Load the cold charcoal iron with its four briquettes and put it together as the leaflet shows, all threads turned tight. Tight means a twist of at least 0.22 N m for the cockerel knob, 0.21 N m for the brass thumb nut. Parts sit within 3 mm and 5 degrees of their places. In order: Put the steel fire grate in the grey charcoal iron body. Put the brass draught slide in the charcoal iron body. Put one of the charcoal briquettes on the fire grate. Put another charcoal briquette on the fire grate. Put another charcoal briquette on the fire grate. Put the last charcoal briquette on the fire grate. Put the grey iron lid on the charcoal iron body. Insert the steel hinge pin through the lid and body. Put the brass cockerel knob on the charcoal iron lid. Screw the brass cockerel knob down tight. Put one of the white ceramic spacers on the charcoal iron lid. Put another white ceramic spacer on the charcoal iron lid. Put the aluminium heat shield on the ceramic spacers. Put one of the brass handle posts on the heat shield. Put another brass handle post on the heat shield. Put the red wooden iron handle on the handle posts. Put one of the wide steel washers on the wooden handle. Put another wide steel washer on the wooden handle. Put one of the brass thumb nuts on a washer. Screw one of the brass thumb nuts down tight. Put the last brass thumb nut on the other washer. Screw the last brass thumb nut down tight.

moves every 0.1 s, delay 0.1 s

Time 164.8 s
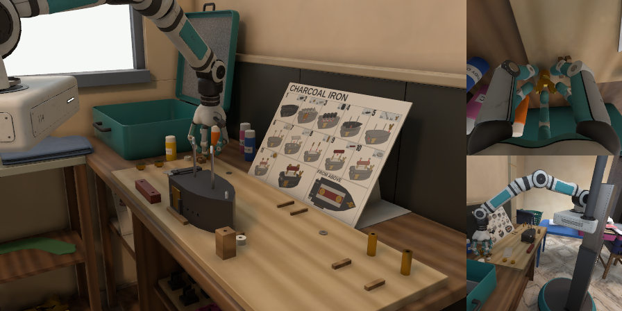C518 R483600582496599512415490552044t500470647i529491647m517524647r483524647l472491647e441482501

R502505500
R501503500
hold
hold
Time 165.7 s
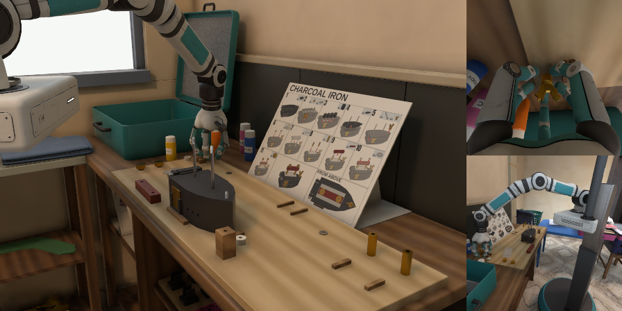C518 R483602582496599512415490552037t500474647i525491647m516521647r485521647l476492647e441483501

Rt500505500i496502500m497496500r503495500l506502500
Rt500505500i496502501m497496500r504495500l506502500
Rt500505500i496502500m497496500r504495499l506502499
Rt500505500i495502500m497496500r504495500l506502500
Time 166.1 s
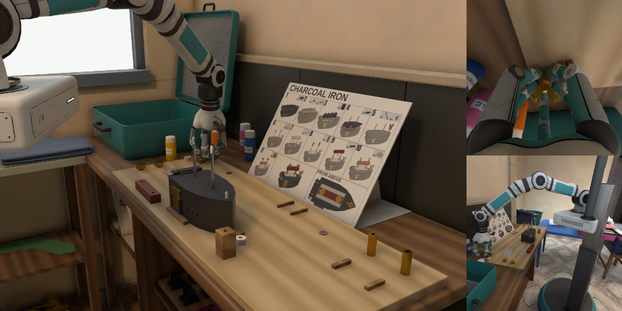C518 R482602581496599512415490552024t500480647i520493647m512517647r488516647l482494647e441483501

Rt500505500i494502500m497495500r503495500l506502500
Rt500502500i495502500m497495500r500499500l501500500
Rt500502499i498501499m499498499r502497498l504501498
R500499499t500506497i494502496m496494496r505493495l509503495
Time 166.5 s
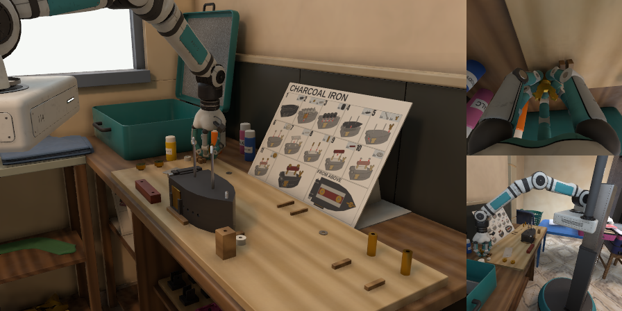C518 R482602581496599512415490552018t500483648i516495648m510514648r490514648l485495648e441483501

Rt500508496i491503494m494492494r507490494l512504494
Rr506491495l510503494
hold
Rt500507496l510504494
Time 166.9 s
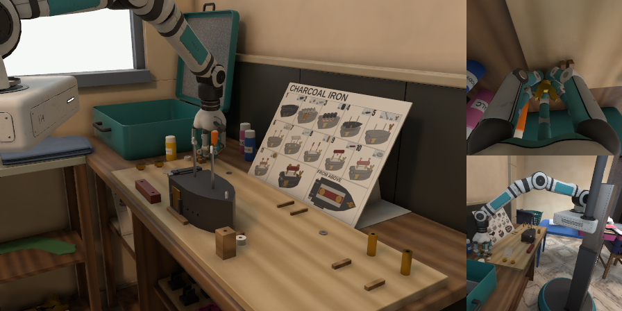C518 R482602581496599512415490552016t500484647i516495647m509514647r491512647l487495647e441483501

R499493499i490503495m495492495r506492495
R499485499
R500476489m494491494
R502469472500499500500t500508496r506491494
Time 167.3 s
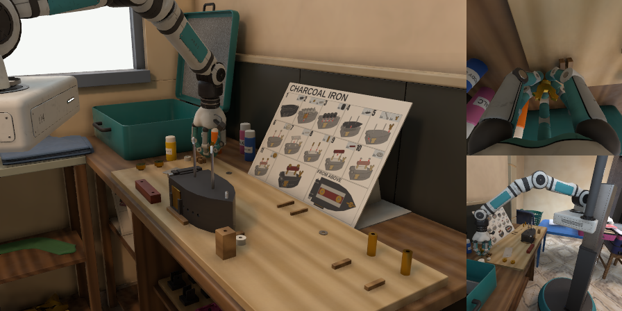C518 R482598581496599512415490552016t500484647i516495647m510514647r491512647l487495647e441477499

R505467457500498500500i488503494m493490494r507490494l512505494
R506471447500498500500t500509495i487503493m493489493r507489493l512505493
R506476442500498500500
R506477441499497500500
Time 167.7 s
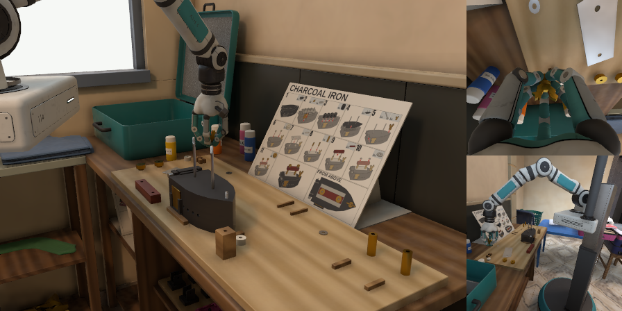C518 R485586561496599512414490550015t500484647i516495647m509513647r491512647l487496647e442456487

R506478441499497500500
R506478441499497500500
R506478441499497500500
R506478441499496500500
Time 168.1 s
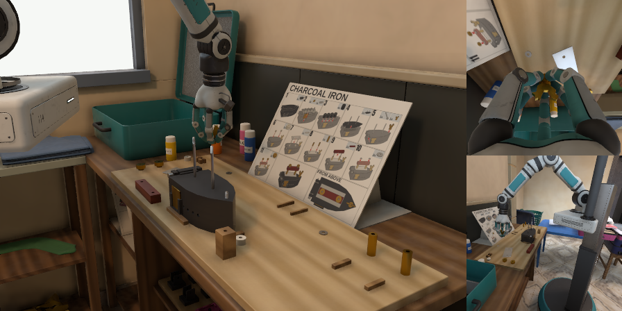C518 R488576536496599512412491546015t500484647i516495647m510513647r491512647l487496647e441441472

R506478441499496500500
R507478441500497500500
R507478441500497500500
R507478440499497501500
